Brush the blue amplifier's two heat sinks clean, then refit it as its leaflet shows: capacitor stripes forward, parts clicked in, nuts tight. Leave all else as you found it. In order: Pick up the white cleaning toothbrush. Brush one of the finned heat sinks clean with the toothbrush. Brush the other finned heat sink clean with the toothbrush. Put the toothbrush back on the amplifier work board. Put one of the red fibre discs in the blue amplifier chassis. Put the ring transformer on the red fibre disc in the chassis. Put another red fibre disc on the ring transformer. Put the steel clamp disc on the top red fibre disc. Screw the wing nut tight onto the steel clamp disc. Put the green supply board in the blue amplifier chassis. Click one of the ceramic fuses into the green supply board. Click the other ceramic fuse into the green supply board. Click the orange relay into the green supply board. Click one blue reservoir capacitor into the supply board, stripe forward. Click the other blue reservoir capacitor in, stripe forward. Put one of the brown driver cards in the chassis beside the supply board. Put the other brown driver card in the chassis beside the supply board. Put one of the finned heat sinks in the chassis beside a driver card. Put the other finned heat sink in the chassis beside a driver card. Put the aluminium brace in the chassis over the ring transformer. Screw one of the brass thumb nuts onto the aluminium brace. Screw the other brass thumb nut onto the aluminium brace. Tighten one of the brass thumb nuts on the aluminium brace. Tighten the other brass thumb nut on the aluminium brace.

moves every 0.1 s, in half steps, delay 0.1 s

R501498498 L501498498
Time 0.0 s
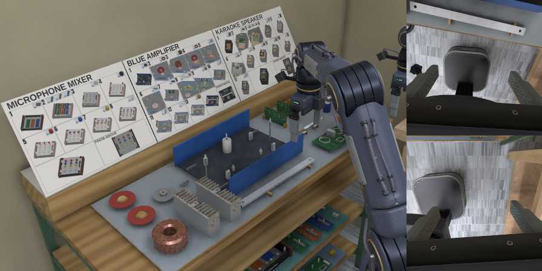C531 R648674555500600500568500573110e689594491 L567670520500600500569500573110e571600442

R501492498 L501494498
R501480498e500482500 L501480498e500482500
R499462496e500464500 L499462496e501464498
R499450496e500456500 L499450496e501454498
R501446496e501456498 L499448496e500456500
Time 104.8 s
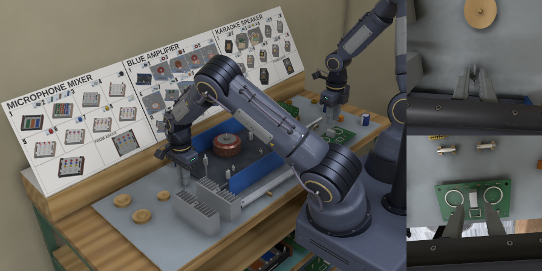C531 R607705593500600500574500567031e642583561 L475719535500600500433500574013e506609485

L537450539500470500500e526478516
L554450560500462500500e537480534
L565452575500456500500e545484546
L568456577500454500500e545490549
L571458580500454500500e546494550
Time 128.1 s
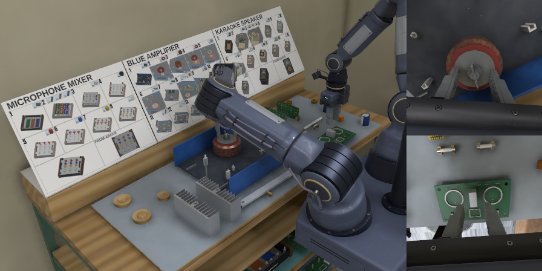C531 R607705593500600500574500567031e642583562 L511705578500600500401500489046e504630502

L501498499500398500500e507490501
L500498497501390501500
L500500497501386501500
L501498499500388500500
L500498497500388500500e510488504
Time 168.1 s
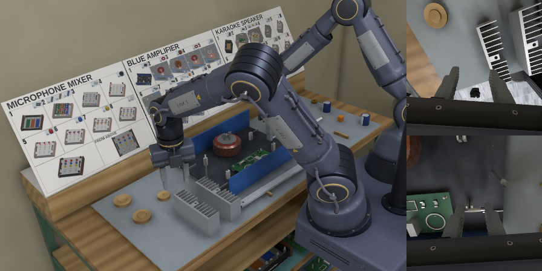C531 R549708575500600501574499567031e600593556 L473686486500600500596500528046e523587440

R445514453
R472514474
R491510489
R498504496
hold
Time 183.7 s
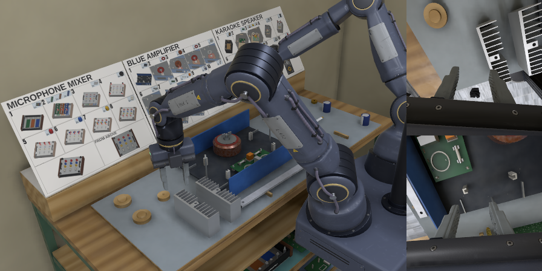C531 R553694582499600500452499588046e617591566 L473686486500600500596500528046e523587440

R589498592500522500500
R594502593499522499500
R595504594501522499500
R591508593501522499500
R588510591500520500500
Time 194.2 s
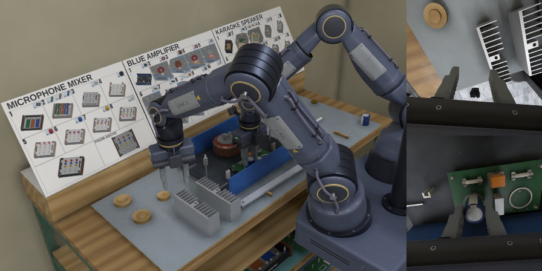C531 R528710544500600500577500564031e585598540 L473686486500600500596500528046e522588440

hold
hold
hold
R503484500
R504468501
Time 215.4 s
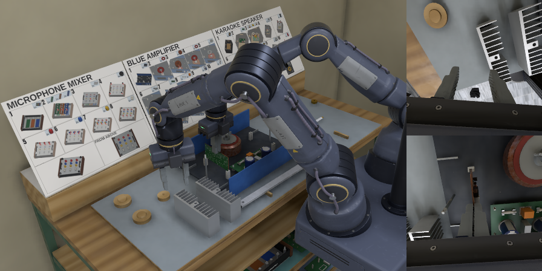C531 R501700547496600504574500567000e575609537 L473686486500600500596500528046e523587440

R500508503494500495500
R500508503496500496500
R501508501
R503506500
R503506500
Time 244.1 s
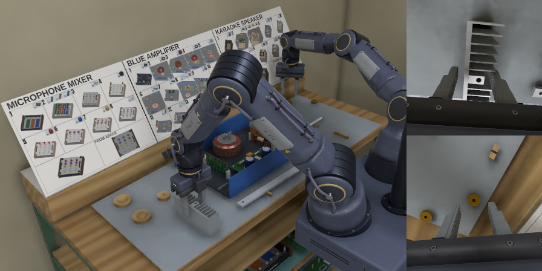C531 R581711667500600500405500531042e620638600 L484710489500600500575500567050e514593447

L501498499500500500460
L501498499500500500460
L501498499500500500460
L501500499500500500460
hold
hold
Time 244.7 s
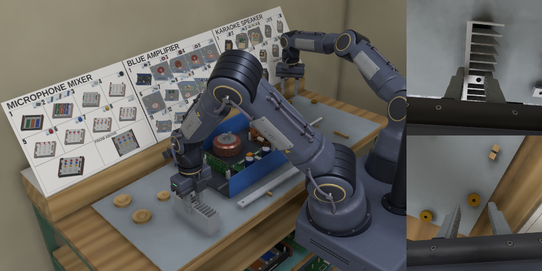C531 R581711667500600500405500531042e620638600 L484710489500600500575500567029e514593447

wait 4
L501486499
L503472500500504500500
L502460507501520501500
L504454517501540501500
L506454532500566500500
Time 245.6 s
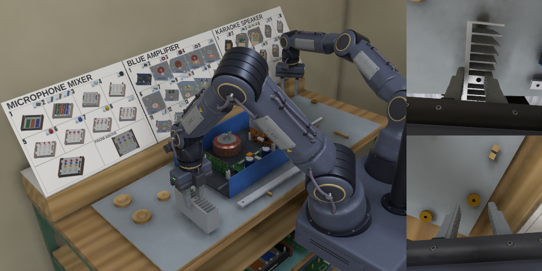C531 R581711667500600500405500531042e620638600 L484705490500600500581500559029e516591445

L509456546500588500500
L511460553500598500500
L513460557500598500500
L514462559500598500500
L513464560500598500500e476516511
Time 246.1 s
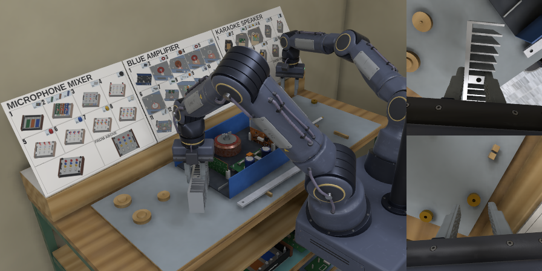C531 R581711667500600500405500531042e620638600 L486695502500600499599500490029e517591446

L513466560500600500500
L513466560501602499500
L514468562501602499500
L514470562501598501500
L515472564501600501500
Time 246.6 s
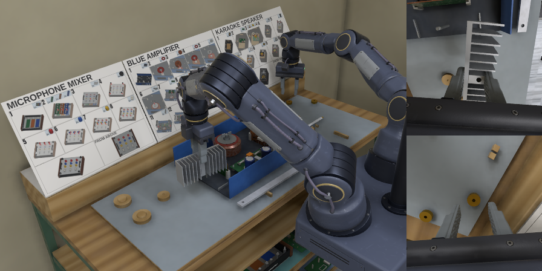C531 R581711667500600500405500531042e620637600 L490687520500600499544499410029e511595450

L514472562500602500500
L513476560500604500500
L511482556501602499500e469538537
L511488548501594499500e471540535
L510496539500582500500
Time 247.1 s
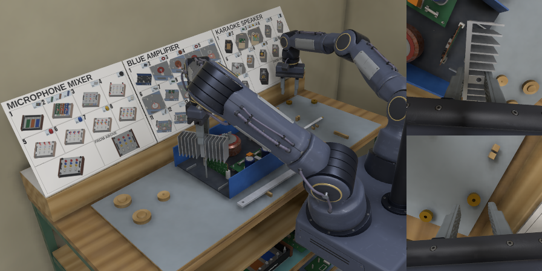C531 R581711667500600500405500531042e620637600 L493681536500600499455500411029e504603460

L508504526501558501500
L505508513500530500500
L501506501500512500500
hold
hold
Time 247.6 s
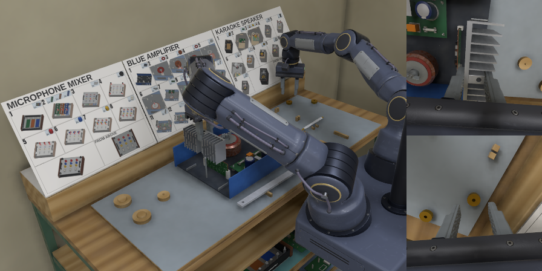C531 R581711667500600500405500531042e620637600 L494683541500600499425499434029e500608465

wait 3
L501498499
L503500497
L503504497
L500504497
L500506497
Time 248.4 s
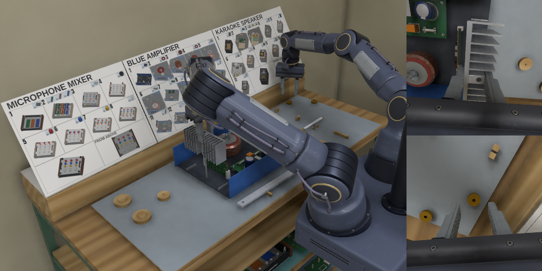C531 R581711667500600500405500531042e620637600 L494684541500600499425499433029e500608465

L500506497
L503506497
L503502497
L501500499
hold
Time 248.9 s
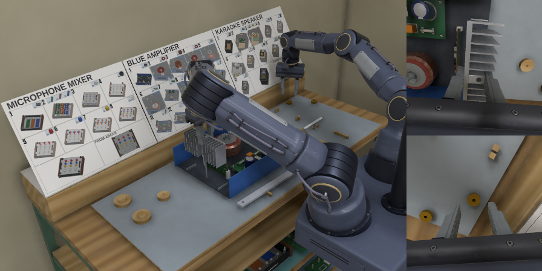C531 R581711667500600500405500531042e620637600 L494686541500600499425499433029e499609465

hold
hold
L503504497
L503516497
L500530497
L500540497
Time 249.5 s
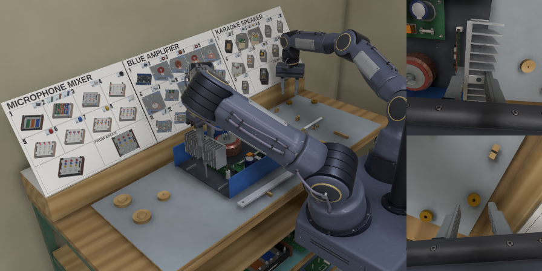C531 R581711667500600500405500531042e620637600 L494689541500600499425499433029e499610465

L501548499
L501548499
L501544499
L501538499
L503530497
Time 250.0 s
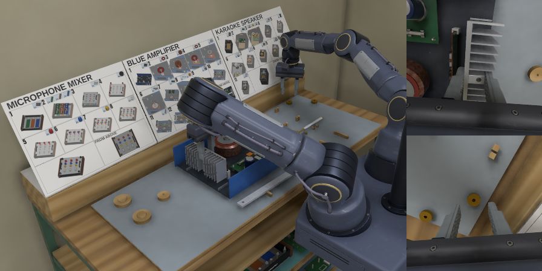C531 R581711667500600500405500531042e620637600 L494701541500600499425499433029e496615468

L503520497
L500510497
L501504499e492514500
L501500499e493512499
Le497506503
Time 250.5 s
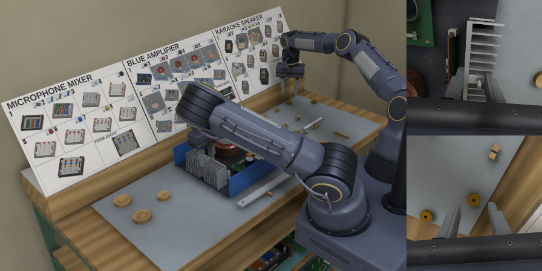C531 R581711667500600500405500531042e620637600 L494707541499600500426499433029e495618469

hold
hold
L501496499500500500500
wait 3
L501498499500500500511
hold
hold
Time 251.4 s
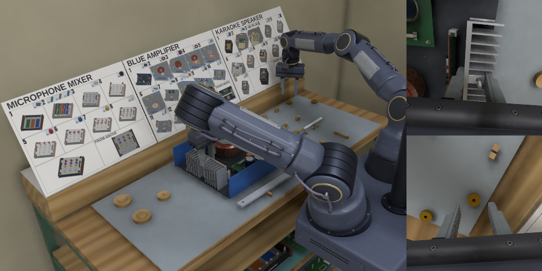C531 R581711667500600500405500531042e620637600 L494707541499600500426499433029e494618468

hold
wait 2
L500488497
L501474496
L506448497500496500500
L515428495500488500500
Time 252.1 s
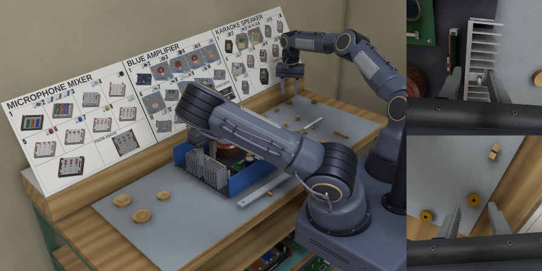C531 R581711667500600500405500531042e620637600 L494705541499600500426500433040e495617468

L538424491500466500500
L564438485500444500500
L584462482500432500500
L592486478500432500500
L595502478501430499500e529468504
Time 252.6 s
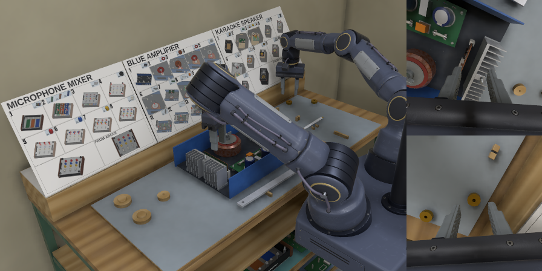C531 R581711667500600500405500531042e620637600 L506689539499600500454500411040e503604465

L594512477501430499500
L592520478500432500500
L594526480499432499500
L591532480499432499500
L588538477500432500500
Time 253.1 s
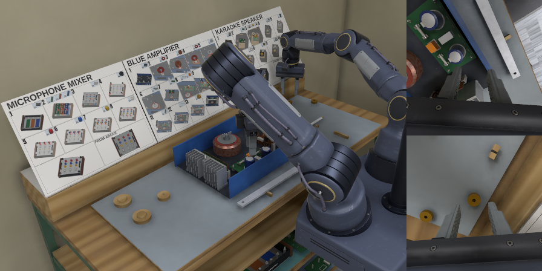C531 R581711667500600500405500531042e620637600 L531693534499600500515500401040e512596468

L577538481501440499500
L560536484501448499500
L539532490500464500500
L521524495500478500500
L507512495
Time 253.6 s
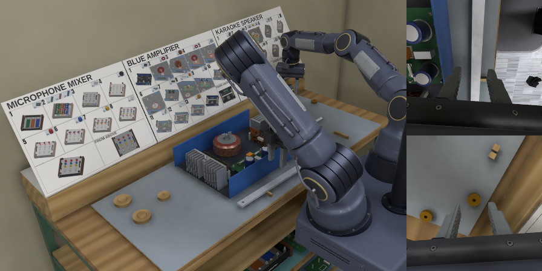C531 R581711667500600500405500531042e620637600 L549703530499600500561500421040e519593478

hold
hold
hold
hold
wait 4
L500512497
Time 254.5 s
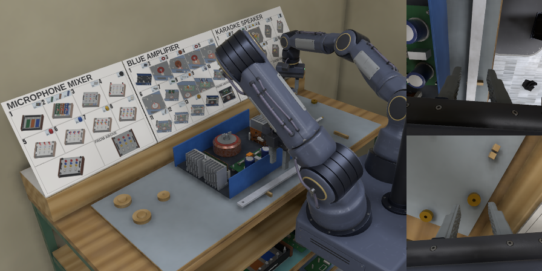C531 R581711667500600500405500531042e620637600 L550704529500600500564500423040e519594480

L500526497
L501542499
L501552499e489532539
L500554497
L500544497
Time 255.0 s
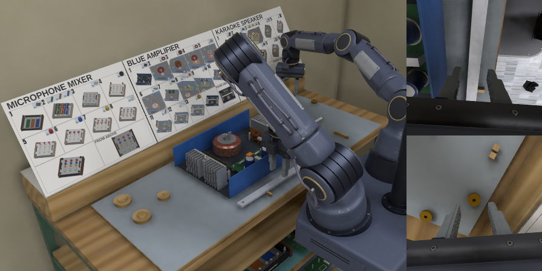C531 R581711667500600500405500531042e620637600 L550713529500600500564500423040e517598486

L501528499
L501514499
L500504497
hold
hold
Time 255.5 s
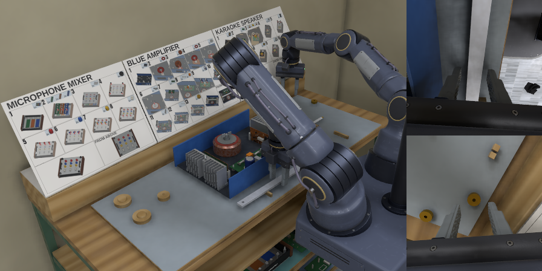C531 R581711667500600500405500531042e620637600 L550720529500600500564500423040e517602491

L500500497500500500460
hold
hold
L501498499
hold
hold
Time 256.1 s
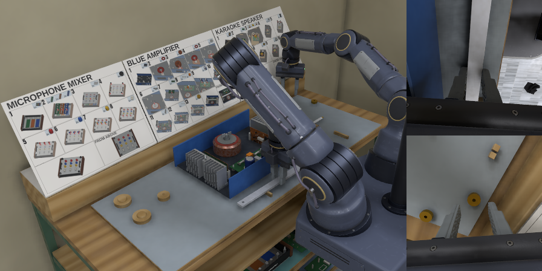C531 R581711667500600500405500531042e620637600 L550720529500600500564500423021e517602491

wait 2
L500486497
L499470499
L496444502
L492422509
L477404528
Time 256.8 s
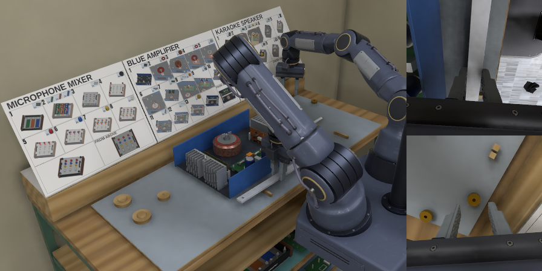C531 R581711667500600500405500531042e620637600 L550714530500600500564500423021e517598486

L463398550500498500500
L448416569
L433436585500498500500
L425464594500498500500e475538539
L423486597501496501500
